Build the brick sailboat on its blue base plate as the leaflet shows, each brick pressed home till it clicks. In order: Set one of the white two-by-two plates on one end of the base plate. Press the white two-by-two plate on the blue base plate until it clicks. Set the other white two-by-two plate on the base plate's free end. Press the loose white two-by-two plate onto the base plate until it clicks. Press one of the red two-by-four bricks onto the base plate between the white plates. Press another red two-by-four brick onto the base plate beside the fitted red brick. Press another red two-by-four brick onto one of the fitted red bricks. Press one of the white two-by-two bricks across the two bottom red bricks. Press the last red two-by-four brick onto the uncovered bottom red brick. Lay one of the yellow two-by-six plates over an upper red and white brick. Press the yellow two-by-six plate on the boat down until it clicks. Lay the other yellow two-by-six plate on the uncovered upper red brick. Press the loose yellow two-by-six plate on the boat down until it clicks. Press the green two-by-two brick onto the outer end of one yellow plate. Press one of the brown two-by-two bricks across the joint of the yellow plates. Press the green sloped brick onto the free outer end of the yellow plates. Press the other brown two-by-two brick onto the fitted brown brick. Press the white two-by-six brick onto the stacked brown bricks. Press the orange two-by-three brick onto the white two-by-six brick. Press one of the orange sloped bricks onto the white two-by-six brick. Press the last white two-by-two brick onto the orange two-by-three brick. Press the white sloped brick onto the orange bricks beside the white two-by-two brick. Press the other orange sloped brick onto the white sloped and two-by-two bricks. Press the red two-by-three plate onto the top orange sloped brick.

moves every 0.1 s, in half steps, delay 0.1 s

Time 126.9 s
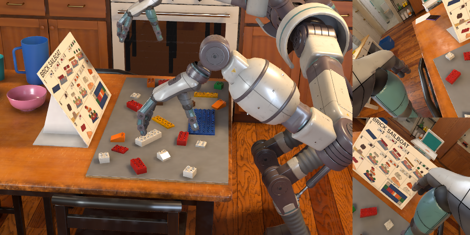C526 R468673768500600500400500492119t521486652i530630654m506630655e508648881 L495681604500600500600500509119t521513652i530370654m506370654e614691595

hold
B500501500
B499503499
B497506499
B496510498
B495513497
B493517496
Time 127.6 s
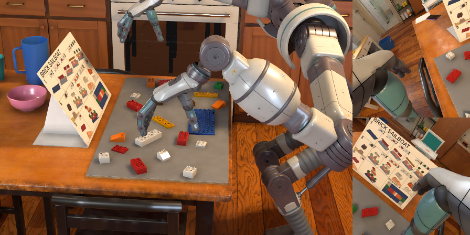C526 R469673766500600500400500492119t521486652i530630654m506630655e510648879 L496681602500600499600500508119t521513652i530370654m506370654e615691593

B492520496
B491523496
B490525495
B489527494
B488530494
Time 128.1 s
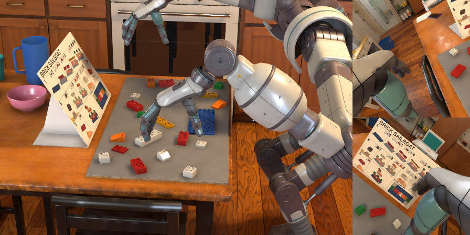C526 R474673758500600500400500494119t521486652i530630654m506630655e516648871 L499681594500600499600500507119t521513652i530370654m506370654e617691583

B487532494
B486535493
B486536492
B485538492
B485539492
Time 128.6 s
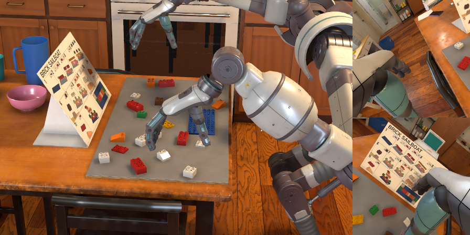C526 R482673746500600500400500496119t521486652i530630654m506630655e527648857 L502681581500600499600500504119t521513652i530370654m506370654e621691567

B484541492
B484541492
B483542492
B483542491
B484542491
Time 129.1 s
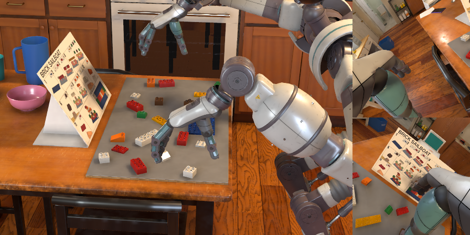C526 R491673730500600500400500499119t521486652i530630654m506630655e540648840 L507681565500600500600500501119t521513652i530370654m506370654e625691548

B484541491
B484541492
B484540492
B485539492
B485537492
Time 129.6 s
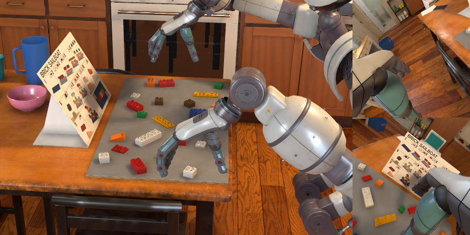C526 R500673714500600500400500502119t521486652i530630654m506630655e552648823 L511681549500600500600500498119t521513652i530370654m506370654e628691528

B486536493
B486534493
B487532493
B488530494
B489527495
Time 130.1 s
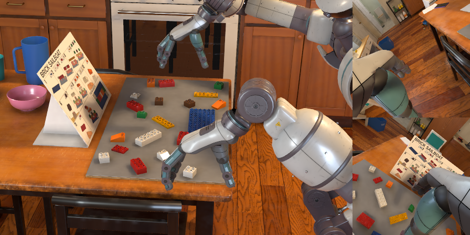C526 R508673700500600500400500505119t521486652i530630654m506630655e562648808 L514681534500600500600500496119t521513652i530370654m506370654e631691511

B490525495
B491522495
B493519496
B494515497
B495512498
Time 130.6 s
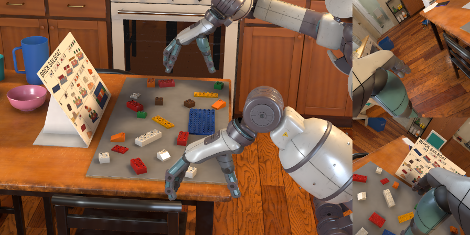C526 R513673691500600501400500506119t521486652i530630654m506630655e569648797 L516681525500600500600500494119t521513652i530370654m506370654e632691499

B496509498
B498506499
hold
hold
hold
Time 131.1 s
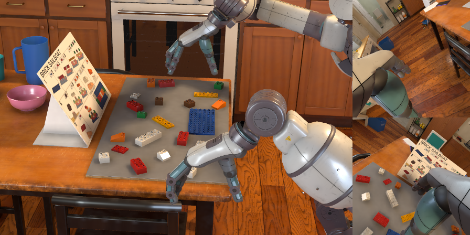C526 R514673687500600501400500507119t521486652i530630654m506630655e571648793 L517681521499600500600501493119t521513652i530370654m506370654e633691495

hold
hold
hold
hold
hold
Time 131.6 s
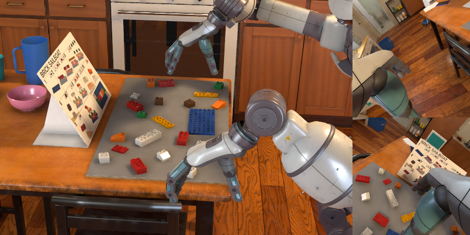C526 R514673687500600500400500507119t521486652i530630654m506630655e571648793 L516681521500600500600500493119t521513652i530370654m506370654e633691495

hold
Ri499500500m500494500
Ri496500500m500465495
Ri493500499m501435470
Ri493500499m502436449
Rm503460446
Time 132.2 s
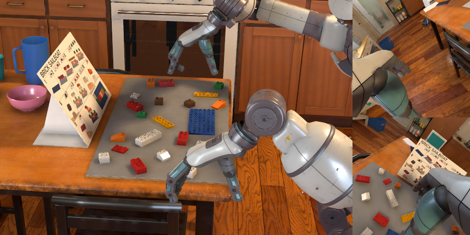C526 R514673687500600500400500507097t521486652i525629653m506579639e571648793 L516681521500600500600500493119t521513652i530370654m506370654e633691495

Rm502486466
hold
Rm500499496
hold
Rm500500499
hold
Rt500501500i500492502
R501508499500494500500t500505501i500488502
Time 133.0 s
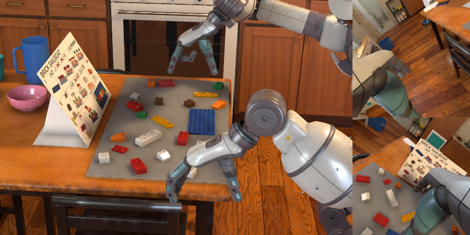C526 R514673687500600500400500507085t521486652i522629653m508554593e571648793 L516681521500600500600500493119t521513652i530370654m506370654e633691495

R501516496500486500500t500508501i500486501
R504528493500478500500t500510501i500488500
R505536491500472500500t500510501i500490500
R505548488500464500500t500511500i500490499
R506556484499456501500t500511500i500489494
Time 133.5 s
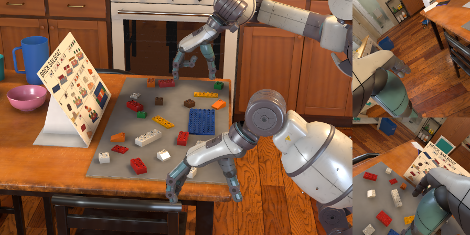C526 R515678686500600501400500493065t522497653i522611654m508554593e573652796 L516681521500600500600500493119t521513652i530370654m506370654e633691495

R506562484497452500500t500511500i501489488e525542526
R509564484497450500500t500509498i502490484e525540523
R509564484499448499500t500510492i502491487e522540520
R509566484499448499500t502511485i502497492e519540515
R508566483497448500500t502510482i501496497
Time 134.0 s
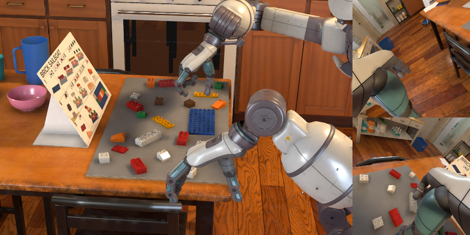C526 R517694682500600501412501452040t522513651i524593638m508554593e578662801 L516681522499600500600500493119t521513652i530370654m506370654e633691495

R508566483497448500500t502509487
R508568483499450501500t500504493i500497500
R506566484500450500500t500503498
R506566484499452499500
R505564486499456499500t500502500e497530492
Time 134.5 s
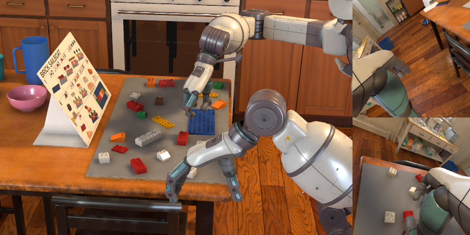C526 R519711677499600501442500418025t524526633i525589635m508554593e580672801 L516681522500600500600500493119t521513652i530370654m506370654e633691495

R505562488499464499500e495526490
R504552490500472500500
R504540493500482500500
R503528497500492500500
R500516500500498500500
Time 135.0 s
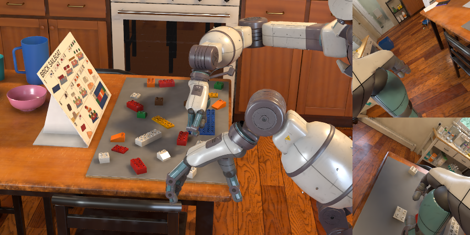C526 R520725674500600500469500405024t524527633i525589635m508554593e579679799 L516681521500600500600500493119t521513652i530370654m506370654e633691495

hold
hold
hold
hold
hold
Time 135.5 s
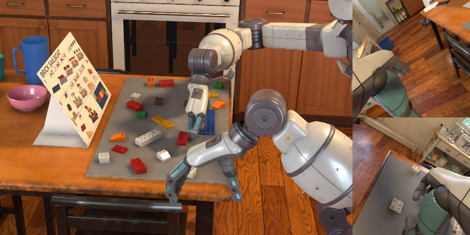C526 R520727674500600500470500405024t524527633i525589635m508554593e579680799 L516681521500600500600500493119t521513652i530370654m506370654e633691495

hold
R511496491500498500500
R523490480
R541486464500496500500
R551488455
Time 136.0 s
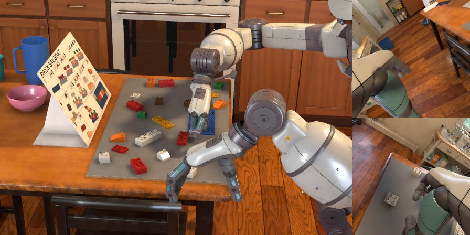C526 R523726672500600500471500404024t524527633i525589635m508554593e578680798 L516681522500600500600500493119t521513652i530370654m506370654e633691495

R543502461e488500489
R524514479500498500500
R510514492
hold
R500502500
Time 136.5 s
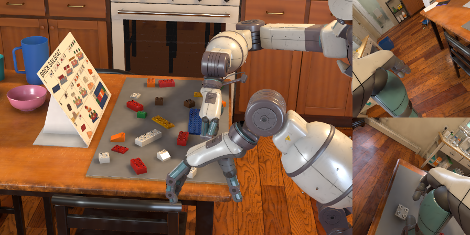C526 R530727665500600500473500404024t524527633i525589635m508554593e576681796 L516681522500600500600500493119t521513652i530370654m506370654e633691495

hold
R500502500
R503510500
R506522500
R508538497
R508548497
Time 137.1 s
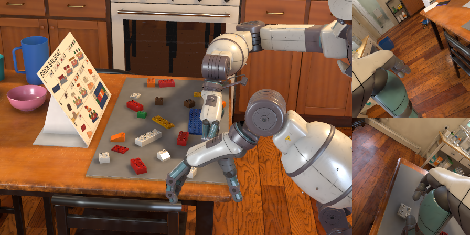C526 R531730665500600500473500404024t524527633i525589635m508554593e577682796 L516681521500600500600500493119t521513652i530370654m506370654e633691495

R507542498
R503528500
hold
R500504500
hold
hold
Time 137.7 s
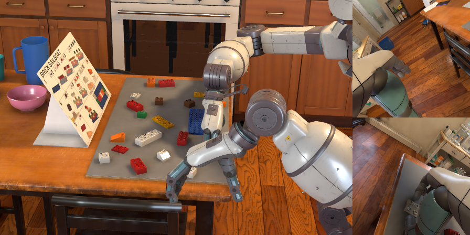C526 R532737665500600500473500404023t524527633i525588635m508554593e578687796 L516681521500600500600500493119t521513652i530370654m506370654e633691495

Rt500503500i500497501
Rt500505500i500496501
hold
Rt500503500i500495500
Rt500502500i500495500
Ri500495500
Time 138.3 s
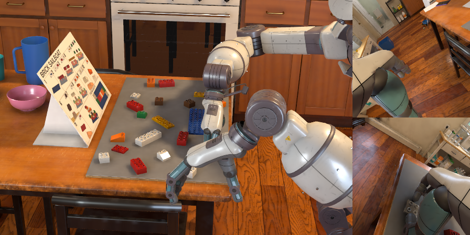C526 R532737664500600500472500404017t524532633i525585635m508554593e578687796 L516681521500600500600500493119t521513652i530370654m506370654e633691495

Rt500502500i500495500
Rt500502500i500495500
Rt500501500
Rt500499500i500499500
Rt500502499i500497499m500500498
Rm500499496
R500496503t501503499
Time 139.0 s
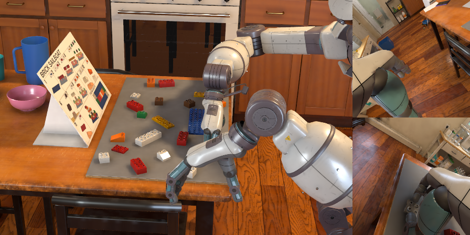C526 R532737664500600500472500404013t524534633i526581635m508554592e578687796 L516681521500600500600500493119t521513652i530370654m506370654e633691495

R500482503i500496499m500500496
R495464512499514499500m500500497e503476511
R486452528500536500500t500504499i501496499m500500497
R478456548500556500500t500505498i501495498m500500497
R473472559500568500500
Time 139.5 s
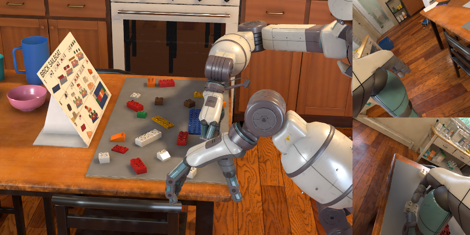C526 R530730668500600500457500410012t525534633i526580635m508554587e579683798 L516681521500600500600500493119t521513652i530370654m506370654e633691495

R471488565500574500500t500506498i501494498m500500497
R468494565500576500500t500507498m500500497e527500521
R469494564501578501500e516500512
R467492564501578501500t501508497i501493497m500501497e507498507
R469494564503576503500
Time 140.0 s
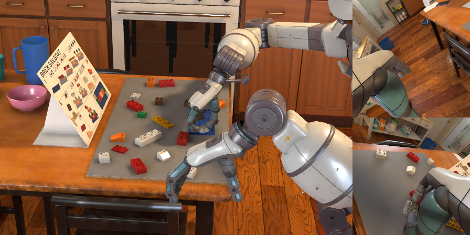C526 R522726685500600499410500456012t524534634i526580635m508554582e587682805 L516681521499600500600500493119t521513652i530370654m506370654e633691495

R468496565503576503500
R474506552501564501500m500501498
R483524531503540500500
R494530513503518500500
R499522504503506500500e497502497
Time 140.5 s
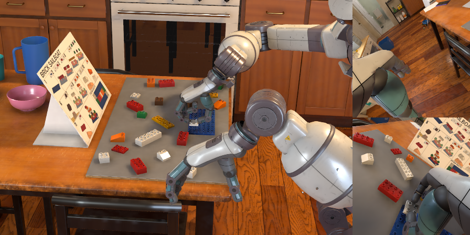C526 R516728697499600499400499506013t524534634i526580635m508556579e586684804 L516681522500600500600500493119t521513652i530370654m506370654e633691495

R500510500e497498497
R500504500
hold
hold
hold
R497508500493502499500
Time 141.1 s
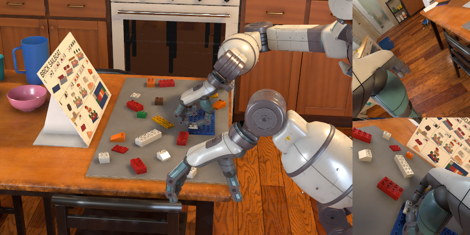C526 R516730698499600500400499507013t524534634i526580635m508556579e586685804 L516681521500600500600500493119t521513652i530370654m506370654e633691495

R494514500486504498500
R496516502486504498500
R499512501
R500508500
R500508500
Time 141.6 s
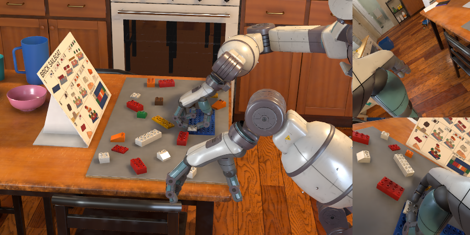C526 R515733698500600492400501509013t524534634i526580635m508556579e589687805 L516681522500600500600500493119t521513652i530370654m506370654e633691495

R500508500
R500508500
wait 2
Rt500506498i501494498
R500502500t500502499i500498499
Rt500499500i500501500
R500500500
Rt500498500i500501500
R500496500i500502500
R501488499506500500500t500497500i499504500m500499502
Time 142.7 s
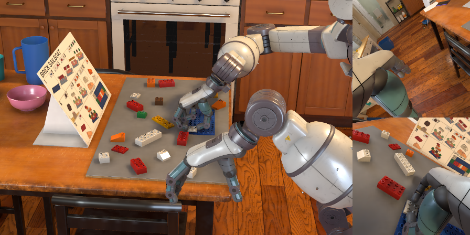C526 R515734698500600492400501509015t524533633i526581635m508556579e589688805 L516681521500600500600500493119t521513652i530370654m506370654e633691495

R505480497508498500500t500494500i499507500m500499507
R527484494508498500500t500496500m500500507e488486495
R542492495508498500500m500500508e496490502
R538500497m500500507
R521506497m500499506
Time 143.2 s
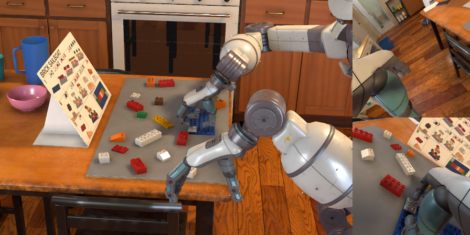C526 R520731697500600498400500508023t524528633i525588635m508555586e587686804 L516681521500600500600500493119t521513652i530370654m506370654e633691495

R508514500
R501520499
R499524499m500500501
R499530501501500499500
R500526500i500502502
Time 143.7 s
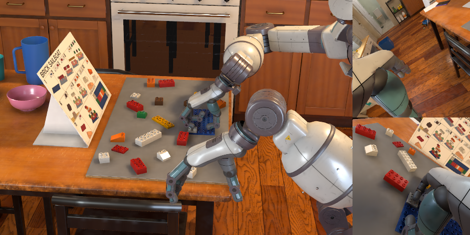C526 R523733697500600499400500508022t524528633i525587633m508554592e588687805 L517681521499600500600501493119t521513652i530370654m506370654e633691495

Ri499502504
Ri499503505
Ri499504506
R503518500
R504508498i499505507
R504496498i498506506
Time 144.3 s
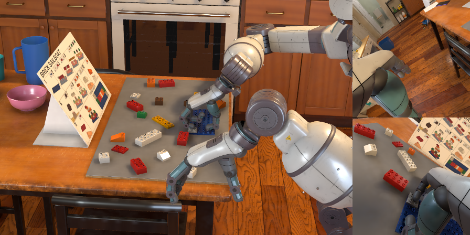C526 R522734697498600500400498508022t524528633i526586633m508554593e588688804 L517681521499600500600501493119t521513652i530370654m506370654e633691495

R504486498e494486500
R497478503i499505503
R480470525500504497500i500500499
R460470550499506499500i501497497
R444480571500508500500
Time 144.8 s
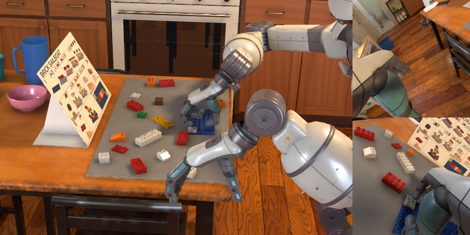C526 R521729699500600500400500509025t524528633i524592639m508554593e588685805 L516681521500600500600500493119t521513652i530370654m506370654e633691495

R436492583500510500500e531478528
R434496586500510500500i500499499e530478527
R434496586501510501500e527484521
R434498583501510501500e521490516
R432498584501512501500e516488515
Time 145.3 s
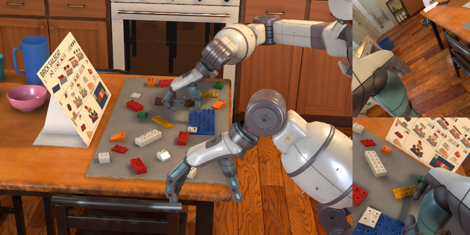C526 R506726719501600500401501517023t524528633i525589635m508554593e595680812 L516681522500600500600500493119t521513652i530370654m506370654e633691495

R434500586501512501500
R434498586500510503500
R434498586500510503500
R434496586501512501500
R434498583501512501500e496492499
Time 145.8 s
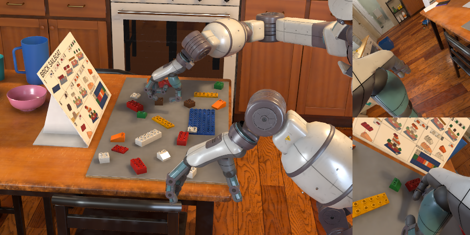C526 R489726740501600500404501526023t524528633i525589635m508554593e598678814 L516681521499600500600500493119t521513652i530370654m506370654e633691495

R434498583501510501500e494492497
R435498584501510501500e493494496
R435498584501510501500e484496491
R436506580501510501500e482496490
R443514570500510503500
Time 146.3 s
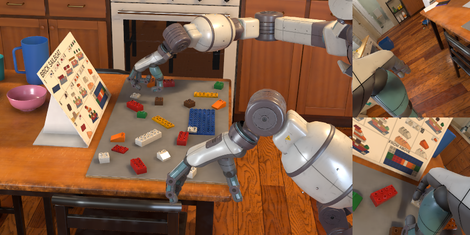C526 R472725762501600500406501535023t524528633i525589635m508554593e595676813 L516681521499600500600500493119t521513652i530370654m506370654e633691495

R461522546
R483524522
R495518506
hold
hold
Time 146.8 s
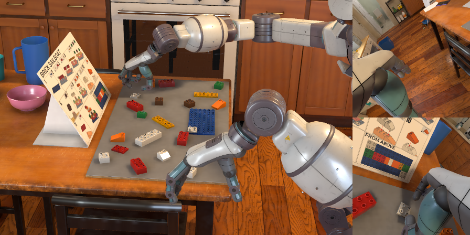C526 R463729773500600500408500539023t524528633i525589635m508554593e593678811 L516681522500600500600500493119t521513652i530370654m506370654e633691495

hold
R500508497
R497516495
R495530493501502499500
R495536493
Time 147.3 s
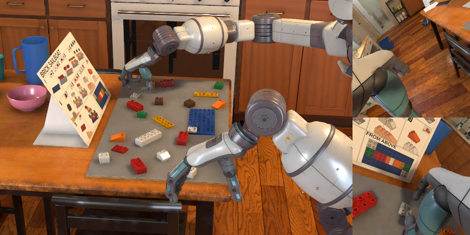C526 R463731772500600500408500539023t524528633i525589635m508554593e593678810 L516681521500600500600500493119t521513652i530370654m506370654e633691495

R497532495
R500520500
hold
hold
R500504500500500500500
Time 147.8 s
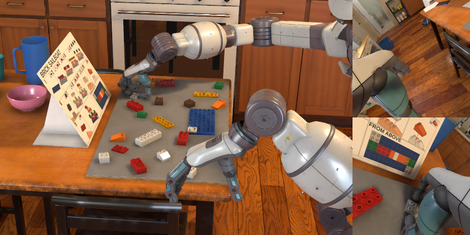C526 R462737771500600501408500540023t524528633i525589635m508554593e592681809 L517681521500600500600500493119t521513652i530370654m506370654e633691495

hold
Rt500501500i500499501
R501504501t500505500i501496501
hold
Ri501495500
Rt500502500i500495500
Ri500495500
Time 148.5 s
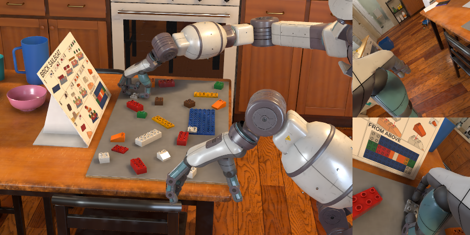C526 R462737771500600501408500540017t524532633i526586635m508554593e592681809 L516681521500600500600500493119t521513652i530370654m506370654e633691495

Rt500501500i500495500
Rt500502500i501495501
Rt500503500
Rt500499500i500499500
Rt500501499i500498499m500500499
Ri500497498m500500496
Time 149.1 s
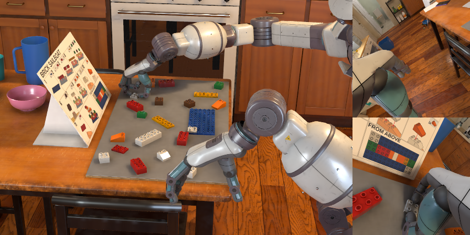C526 R462737771500600501409500540013t524534634i526581636m508554593e592681809 L517681521499600500600500493119t521513652i530370654m506370654e633691495

R501504499t500503499i500496499
R501490499m500500496
R504474498m500500496
R514446494500498500500t500503499e506472511
R533432484500496500500t501504498i501495498m500500497
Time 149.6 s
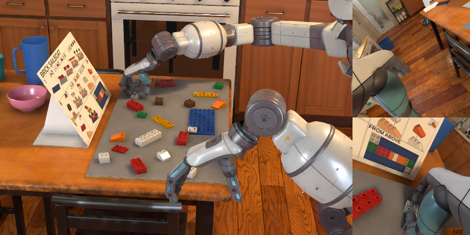C526 R462735771500600500408500540013t524534633i526581635m508554588e592680809 L516681522500600500600500493119t521513652i530370654m506370654e633691495

R562444470500492500500t501505498m500500497
R587472457500488500500t501506498i501494498m500501497
R597492452500488500500
R601496451499488499500t500507498i501493498m500501497e558492534
R601496451498486496500e555488531
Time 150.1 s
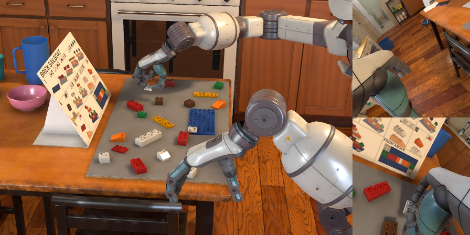C526 R479724763499600501406498534013t525534633i526580635m509555583e602676817 L516681521499600500600500493119t521513652i530370654m506370654e633691495

R601494451498486496500t500508497i501493497m500500497e553486528
R601496451500488497500e552490526
R601498451499488499500e548486522
R601498451499486499500
R601496451500486497500
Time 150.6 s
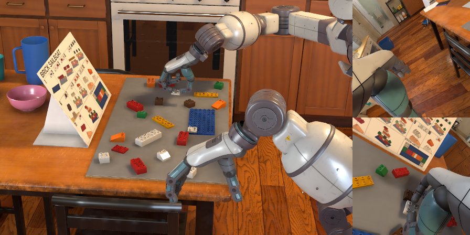C526 R504723751499600501403499523013t524534634i526580636m509555580e615673824 L516681521499600500600501493119t521513652i530370654m506370654e633691495

R599494449500488497500
R598498451498488496500
R590514454498488496500
R576528463500490497500m500501499e527496508
R544538478499494499500
